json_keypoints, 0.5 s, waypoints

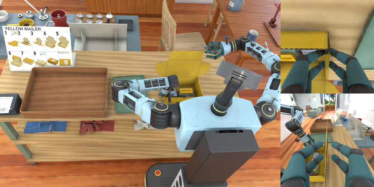R 581 -129 292, 0 95 -31, 100 -1 -2, 20, tips 19 -18 131, 19 18 131, -19 18 131, -19 -18 131. L 443 118 66, 38 0 -93, 1 100 0, 3, tips 19 9 130, 19 -10 131, -19 -10 130, -19 9 130. Base. Camera -476 421 1275, 60 -9 -79, -7 -100 7
{"right": {"points": [581.4, -243.6, 329.0, 561.5, -129.2, 292.7, 601.1, -129.5, 291.8], "thumb": [18.8, -18.0, 130.7], "index": [18.6, 17.8, 130.9], "middle": [-18.6, 17.8, 131.1], "ring": [-18.6, -17.7, 130.9]}, "left": {"points": [397.7, 117.7, 177.3, 442.8, 128.8, 66.1, 442.6, 106.3, 66.0], "thumb": [18.6, 9.0, 130.2], "index": [18.6, -9.7, 130.6], "middle": [-18.6, -9.6, 130.3], "ring": [-18.6, 9.4, 130.4]}, "base": [0.0, 0.0, 0.000]}

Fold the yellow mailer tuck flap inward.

{"right": {"points": [579.4, -202.6, 316.4, 563.8, -88.3, 280.0, 594.6, -88.5, 279.3], "thumb": [18.8, -14.0, 130.7], "index": [18.6, 12.8, 130.9], "middle": [-18.6, 12.8, 131.1], "ring": [-18.6, -12.7, 130.9]}, "left": {"points": [397.4, 117.6, 176.8, 442.7, 127.4, 65.6, 442.4, 107.4, 65.6], "thumb": [18.6, -18.1, 113.6], "index": [18.6, 28.1, 102.4], "middle": [-18.6, 26.4, 102.7], "ring": [-18.6, -27.7, 102.3]}, "base": [-0.1, 0.0, 0.000]}
